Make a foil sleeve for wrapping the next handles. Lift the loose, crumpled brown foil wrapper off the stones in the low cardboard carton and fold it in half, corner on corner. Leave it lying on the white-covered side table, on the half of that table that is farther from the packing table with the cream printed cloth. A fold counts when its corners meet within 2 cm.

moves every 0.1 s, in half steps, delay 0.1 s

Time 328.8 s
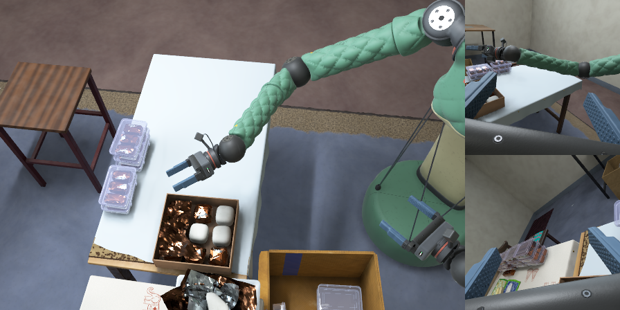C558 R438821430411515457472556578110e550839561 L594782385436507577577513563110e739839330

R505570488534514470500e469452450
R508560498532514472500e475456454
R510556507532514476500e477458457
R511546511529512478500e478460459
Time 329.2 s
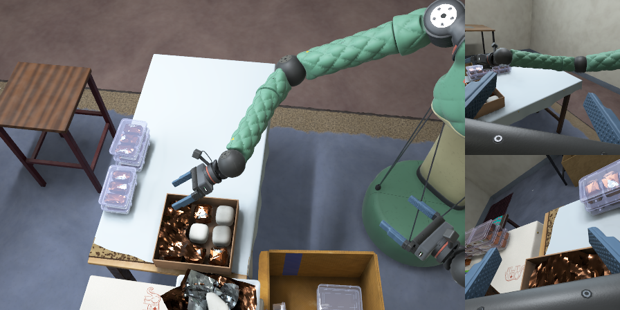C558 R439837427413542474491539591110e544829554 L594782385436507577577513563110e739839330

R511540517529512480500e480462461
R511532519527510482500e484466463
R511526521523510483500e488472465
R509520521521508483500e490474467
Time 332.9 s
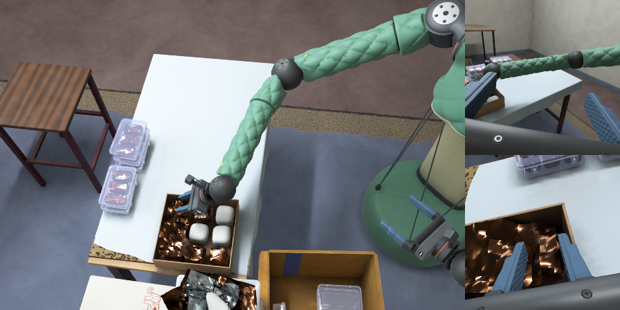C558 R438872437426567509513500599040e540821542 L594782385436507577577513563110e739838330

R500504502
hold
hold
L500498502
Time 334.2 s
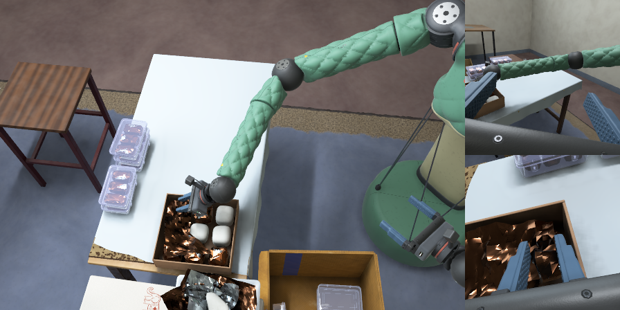C558 R437873436426567509513501599031e540821542 L594782385436507577577513563110e739838330

hold
R500502504500500500497
R500502504500500500500
R502502504500500498497
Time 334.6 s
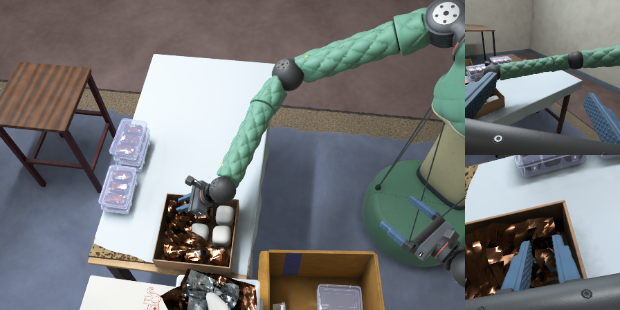C558 R437872436426566509513501599026e540821542 L594782385436507577577513563110e739838330

R502502504
R500502504502500500497
hold
hold
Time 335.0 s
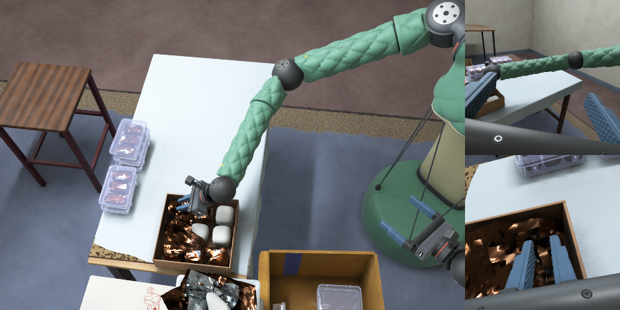C558 R437872436426566509512500599020e540821542 L594782385436507577577513563110e739839330

hold
R502502506500500498497
hold
R500502506500500498497
hold
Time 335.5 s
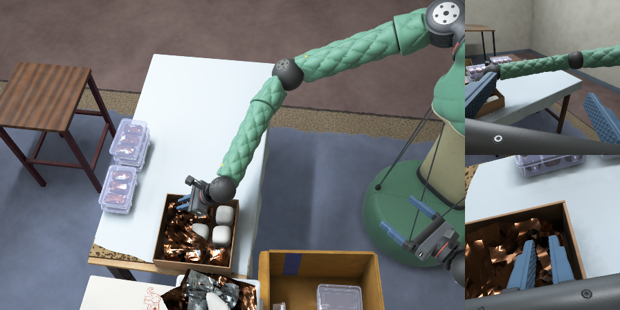C558 R437872436426567509512500599017e540821542 L594782384436507577577513563110e739839330

R502502504500502500497
hold
R502502504502500500497
hold
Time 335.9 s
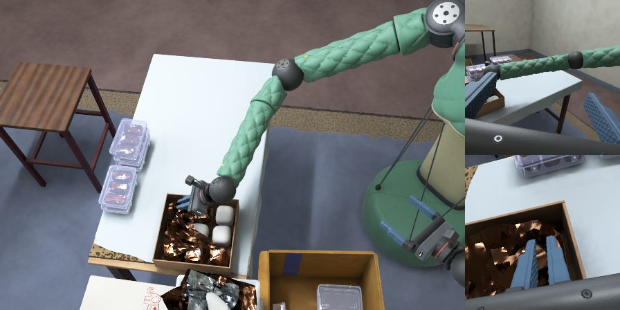C558 R437872437426567509513501599012e540821542 L594782385436507577577513563110e739838330

R500502504500500498497
hold
hold
R502502504500500500497
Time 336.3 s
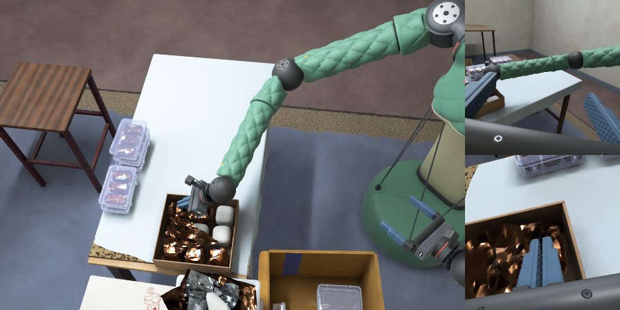C558 R437872437426567509513500599003e540821542 L594782385436507577577513563110e739838330

hold
hold
R500502504502500498507
hold
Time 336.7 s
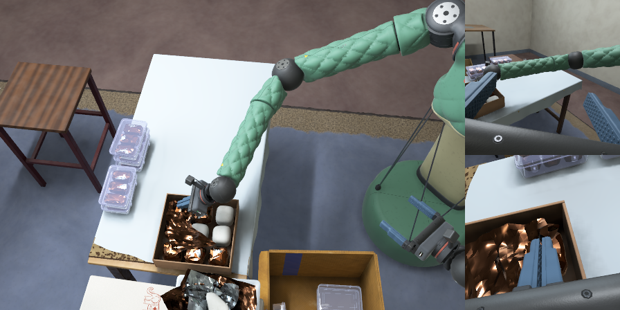C558 R437872437426567509513501599002e540821542 L594782385436507577577513563110e739838330

hold
hold
hold
hold
R502494502
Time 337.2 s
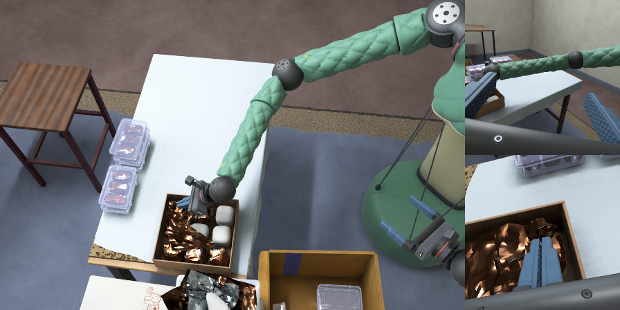C558 R437872437426567510513500599002e540821542 L594782385436507577577513563110e739838330

R504484500
R504464498
R506444496
R508424492
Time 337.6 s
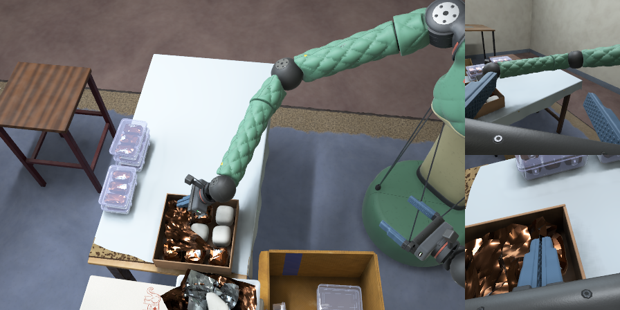C558 R438870436426567510513499599002e539820542 L594782385436507577577513563110e739839330

R510414493
R512406499502500500500
R512402507506500500500
R511400517510500499500
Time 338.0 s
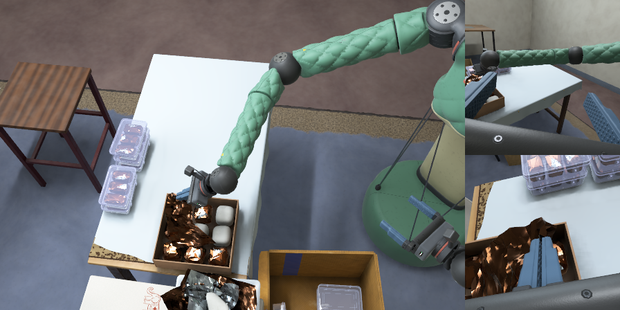C558 R440851435426567510512499599002e537814543 L594782385436507577577513563110e739838330

R512400527512500497500e486454501 L500498504
R516408537514500497500 L494504508498500498500
R521420547516498499500 L485512517496500496486
R526440564518494499500 L470526530494500494500
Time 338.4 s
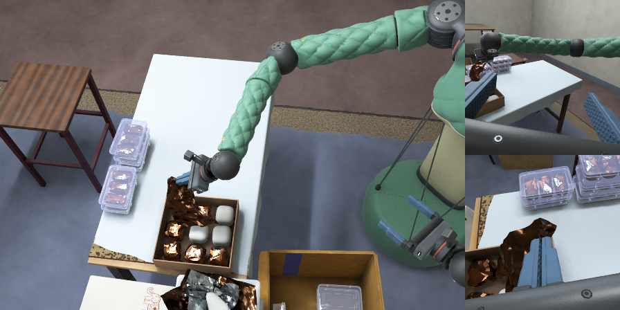C558 R443832441427567516512489599002e534805547 L593783385436508577577512563110e739838330

R531460576518490499500 L455540543491500489470
R537480590520488499500 L438556558489500485500
R542492597520486499500 L428562566485500481484
R546500601520484499500 L422568571485498481500
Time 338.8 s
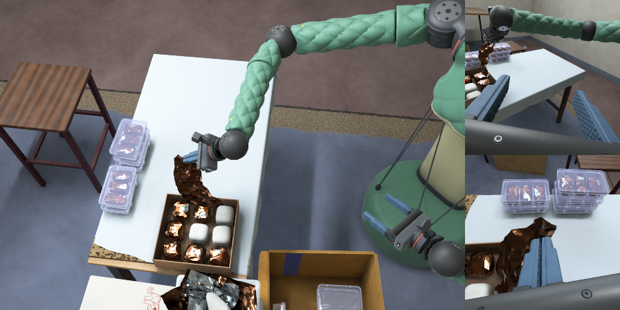C558 R449824457426564519505476597002e534800562 L583793395438518576578510562070e730837330

R546500601520484501500 L424568568485498481484
R546500601520484501500 L426570568485500481500
R546500601522484501500 L426570568483500481485
R546502599522484499500 L426570568483498481500
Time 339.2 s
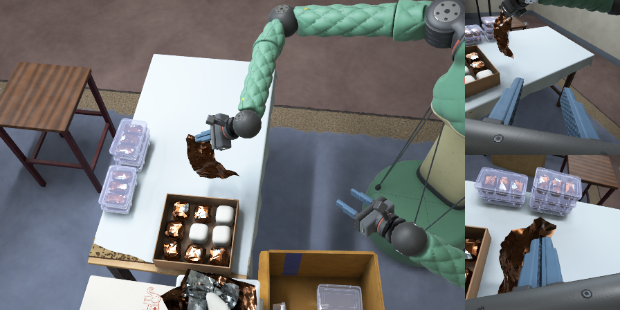C558 R458825477423561519494462592002e538797585 L566808409441535573579505561038e712836331

R544504597520484499500 L428568564485498481485
R540506595520486501500 L436560556487500483500
R537508590520486503500 L449548547489500487500
R535514586522486505500 L466534532493498490500
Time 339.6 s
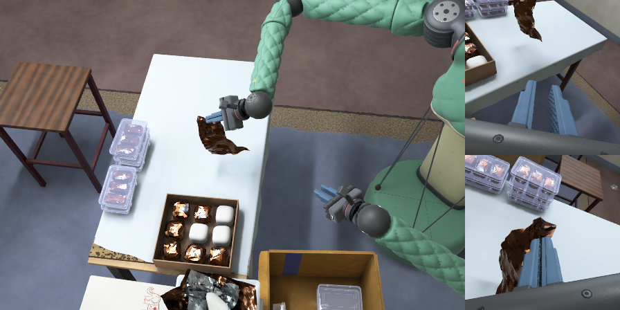C558 R466827497420557519484449585002e546792606 L551821422447549569580501561018e693835336

R531518584522486505500 L481518521494498494500
R529518582520488505500 L492506508
R527518582520488505500
R527522584522488507500
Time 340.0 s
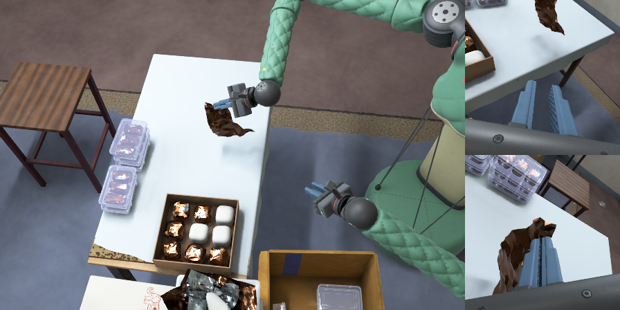C558 R472831515416551520479436574002e555788622 L547826426448553567579500561018e685834339

R525520578520488507500
R524518570518490505500
R521512557514490503500
R514508539510494503500
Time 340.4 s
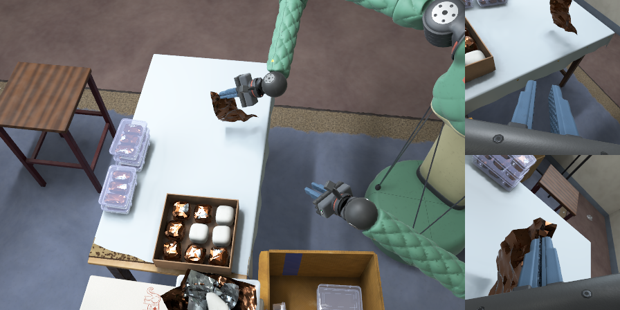C558 R477835531413545519476426563002e565783636 L547825426448553567579500561018e685834339

R509504525508496502500
R506500508
hold
hold
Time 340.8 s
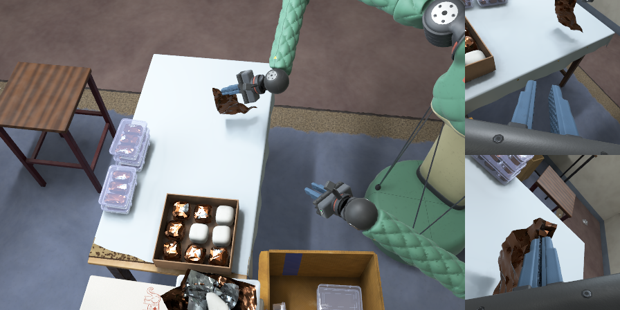C558 R478837535412543519475423559002e569780640 L547826426448553567579500561018e685834339

hold
hold
R504494500 L506494500
R504494498 L506492500
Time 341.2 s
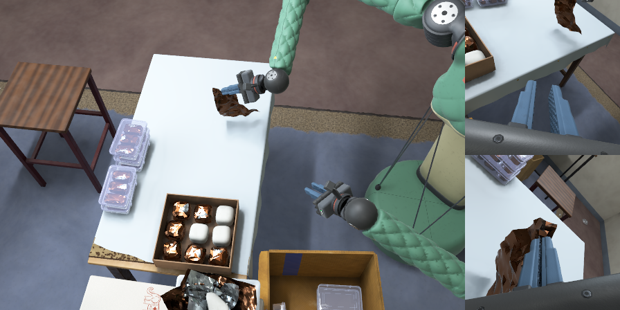C558 R478837535412543519475423559002e569780640 L547826426448553567579500561018e685834339

hold
hold
hold
hold
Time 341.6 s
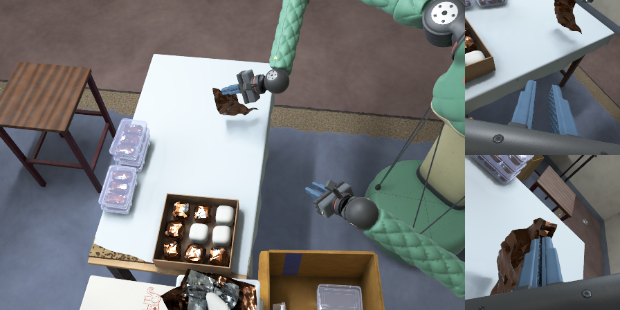C558 R478837535412543519475423559002e569780640 L547825426448553567579500561018e685834339

hold
hold
hold
R502498500498498502500
R502502500498496504500
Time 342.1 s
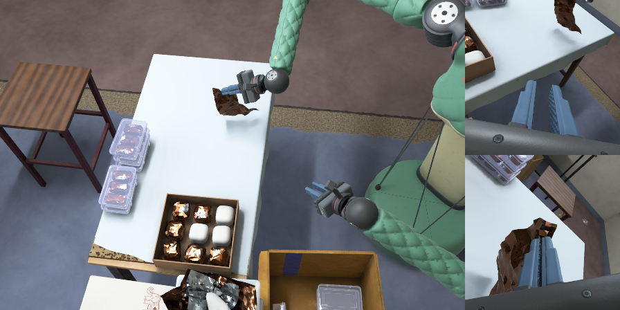C558 R478837535412543518475423559002e569780640 L547825426448553567579500561018e685834339

R504508500498490508500
R504512500495486510500 L502500504
R502516500493482514500 L497504514
R502520498491478515500 L490510529500502500500e473504516
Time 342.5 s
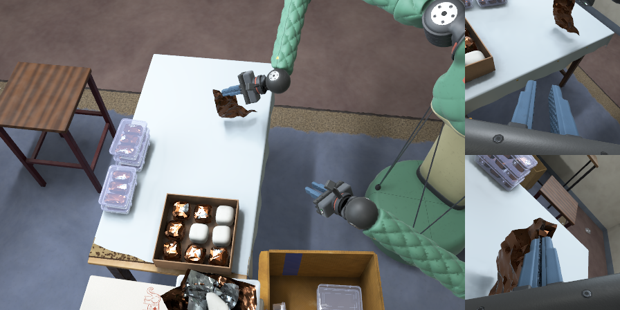C558 R478839535408538511475424560002e571780642 L547825426448553567579500561018e685834339

R504526496491480513500 L481518549
R507526490491484509500 L472524564498504498500
R509528485492490506500 L467534578
R509530481490494501500 L463536586496504498500
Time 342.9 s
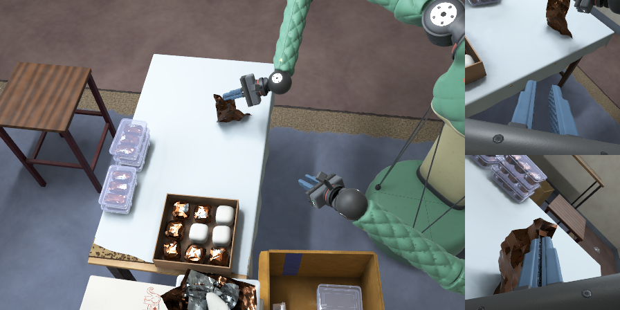C558 R479845534405531497474425561002e574779645 L542830437450554568580500560018e679835343

R509530481488496497500 L465538588e433514554
R509530483486498495500 L463534590498504500500e430510556
R507532486482500493500 L465536590498504500500
R507534490479500491500 L463534588496504500500
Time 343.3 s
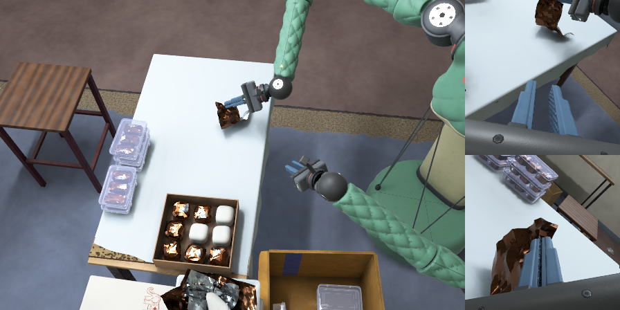C558 R480852530406532492471432567002e572782643 L533839456453556568582500557018e666838353

R504536494475500488500 L463534588496504498500
R504534496471500488500 L465534584
R502530498473500488500 L472530572498502500500e450506559
R504524500477500491500 L476522559498502500500
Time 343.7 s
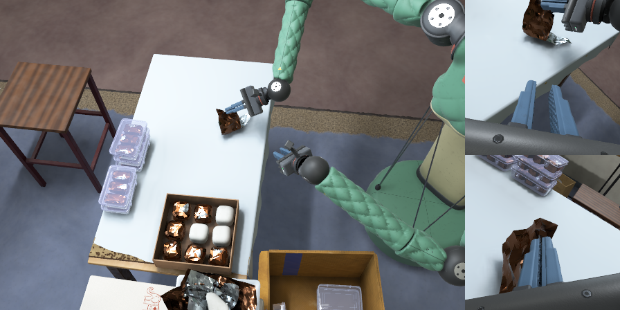C558 R480861529408537485466448579002e572783643 L525847474455558568583500555018e654841366

R504514500482500493500 L485514541
R504508498490500495500 L492508526
R502500498 L497502510500500500500
R502498498498500500500
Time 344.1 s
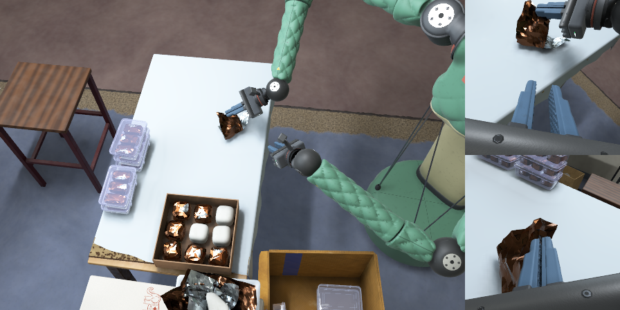C558 R480864529410540481464459584002e572783643 L522850482456559568584500554018e648842373

R502496500
hold
hold
R504498500498500500500
R504502500494500498500
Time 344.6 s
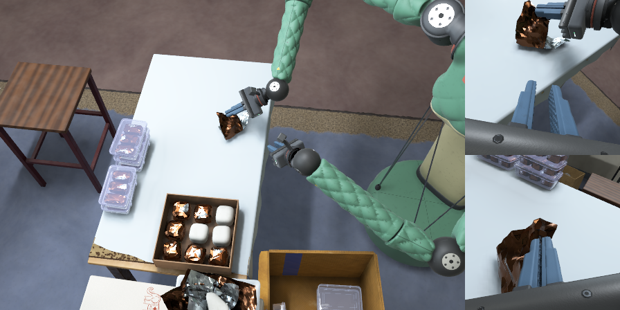C558 R480864529410540481464459584002e573783643 L522850482456559568584500554018e648842374

R502506502486500493500 L502498502
R502512502479500489500 L502500508
R504516504473500484500 L499504518
R504520504469500482500 L494510530498498500500
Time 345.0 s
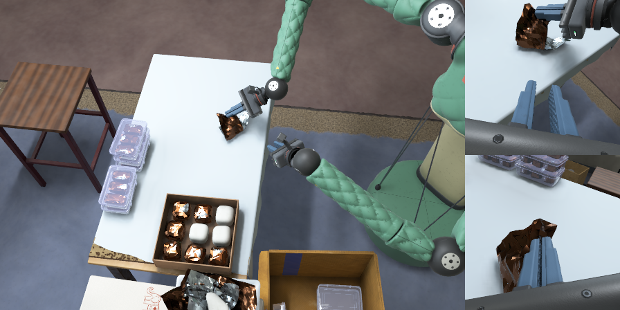C558 R480866530412542477462469587002e573782644 L521850482456559568584500554018e648842374

R504522506465500480500 L489520543
R504522504465498480500 L487526555498496500500
R504522504467498480500 L486528561e469508552
R502520506469498480500 L486526563498496498500e467504554
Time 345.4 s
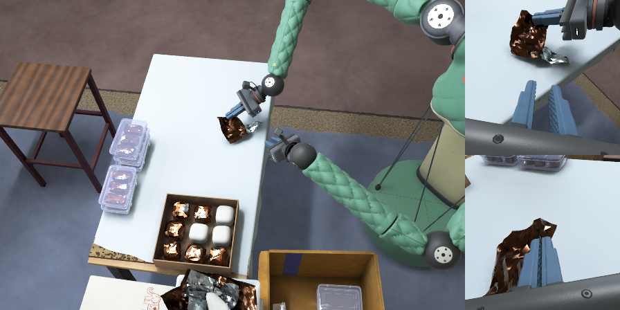C558 R480871531419547466460496591002e575780646 L519855491455560567583500555018e644844381

R502522506469498476500 L484530563e468506558
R504520506471498476500 L486530565500496500500e470510562
R504518506475498478500 L484530565498496500500
R504516504481498483500 L486528563498496500500
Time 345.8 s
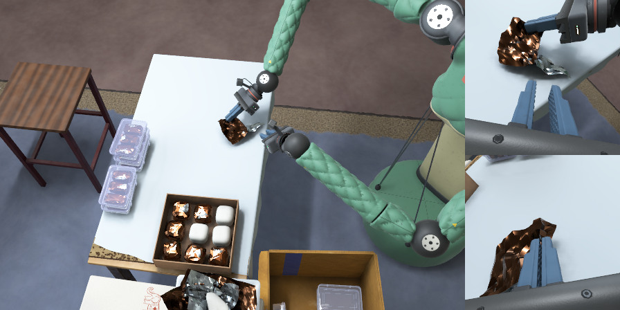C558 R480877532427551455460522589002e577779647 L515862504454560565582500557018e639845390

R502510502487498487500 L489522555498496500500
R504504500491498491500 L491520544
L494512530500498500500
R502498500 L497506520
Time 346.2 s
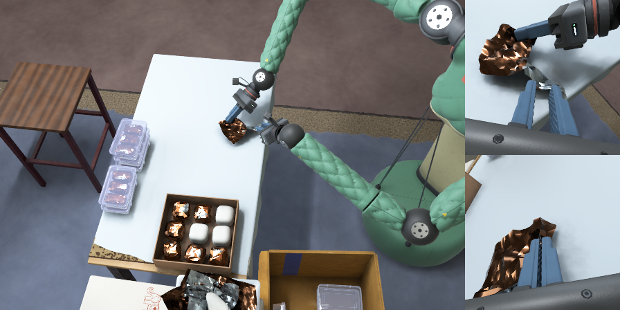C558 R480880532433553448462536585002e577779648 L512867516453562563581500559018e635847401

hold
L502498502
R504496500
hold
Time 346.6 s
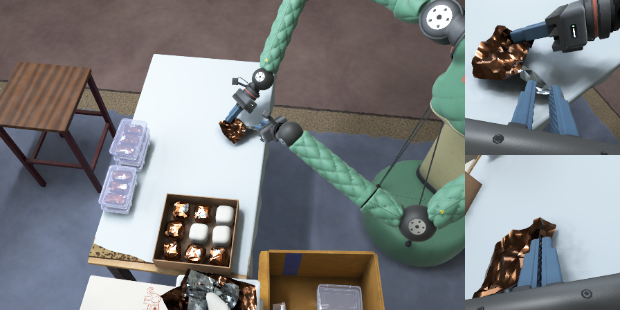C558 R480880533433553448462536585002e577779648 L511869518453562563580500560018e634848403

hold
L502500502
L500508506e491496515
L499518514500498500500
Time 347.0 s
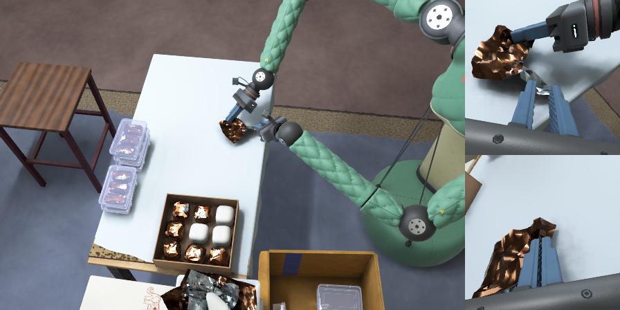C558 R480880533433553448462536585002e577779648 L511869519453562563580500560018e634848404

L497526520
R502496500 L494534526
L495538524500498500500
L497536520e494508534
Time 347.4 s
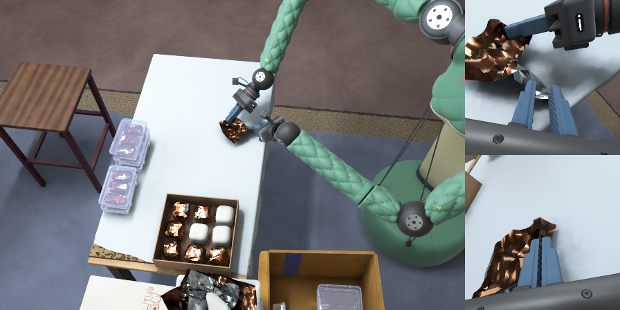C558 R480880533433553448462536585002e577779648 L509876523453562563580500560018e634850408

L499530514
L500526506
L502522500
L502518500
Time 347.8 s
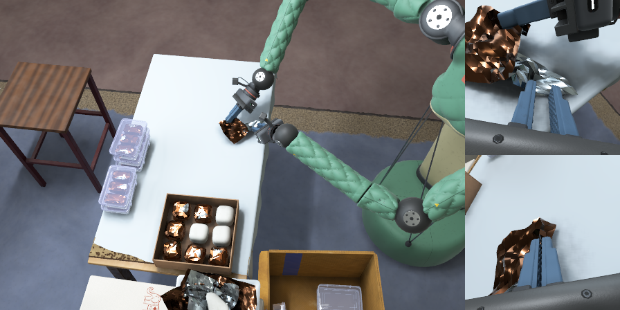C558 R480880533433553448462536585002e577779648 L509883526452562563579500561018e634852412

L502512502
R504496498498502498500 L500504502
R506496496 L498500502
R510494495496502494500 L496500506
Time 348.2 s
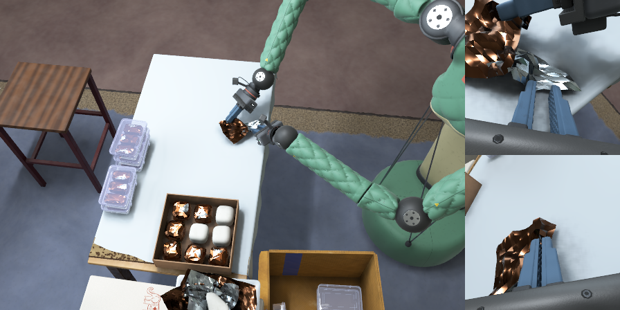C558 R481880532433553448463537585002e577779648 L509886526452562563579500561017e635853413

R512494495496504492500 L491500511
R512494493495506490500 L489500515
R515496491495506490500 L487500517
R515494491495504490500 L485500517e482486531
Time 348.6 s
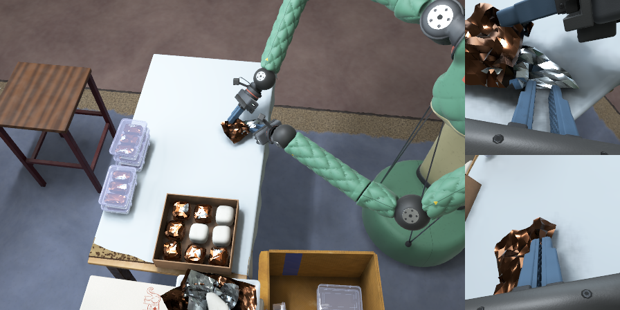C558 R483879531435556448468542585002e577779648 L507886527452562562579500561018e634853415

R516494493495504490500 L487500515
R517494491495506490500 L485500517
R517496491495506490500 L489500517
R512496493495506490500 L489500513
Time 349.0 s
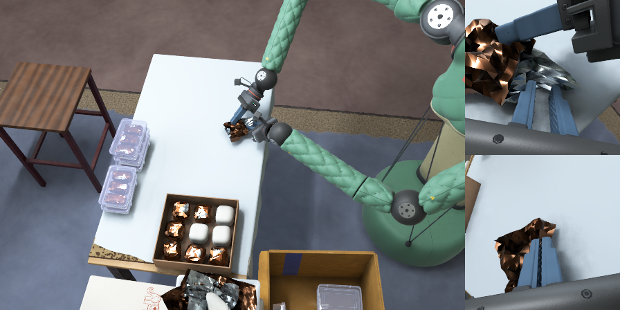C558 R486879529437558448475547584002e577778648 L504886530452562562579500561018e631850419

R510494497496504492500 L491500511
R510494497496502496500 L493500510
R508496496498502498500 L496500508
hold
